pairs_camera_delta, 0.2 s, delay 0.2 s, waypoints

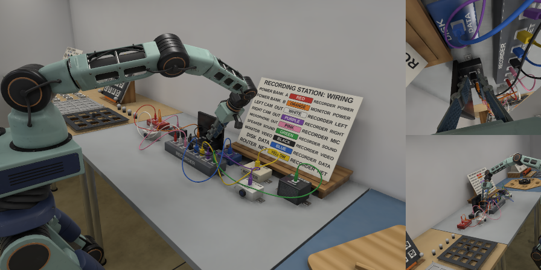R 45 -4 1232, -40 59 70, -76 22 -61, 24. Base. Camera 533, 3 -93 -37

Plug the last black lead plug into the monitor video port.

position x=+7 y=-75 z=-54 rotation rx=-4.0 ry=+0.9 rz=-3.5 grip=+36 | base forward=+0 left=+0 turn_left=+0.0
